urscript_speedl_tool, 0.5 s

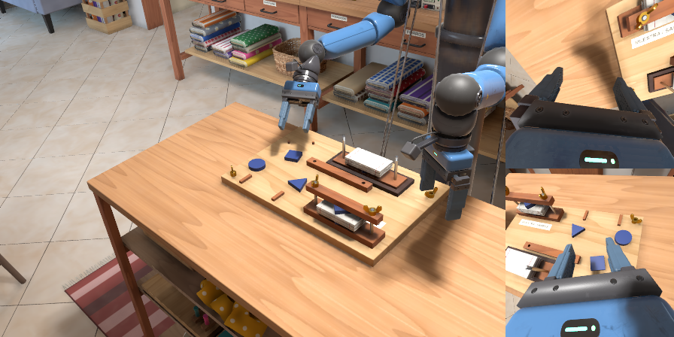R 38 706 1199, -31 59 -75, -93 0 38, 58. L 305 669 802, -5 100 -6, -20 5 98, 94. Base. Camera 837, -6 57 82, 99 10 0

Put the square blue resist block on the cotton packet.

speedl(in_tool([-0.081, 0.015, 0.056, -0.08, -0.01, 0.05]), a=5) # right
rq_move(97) # right
speedl(in_tool([0.000, 0.000, 0.000, 0.00, 0.00, 0.00]), a=5) # left
rq_move(0) # left
set_base([0.000, 0.000, 0.000])
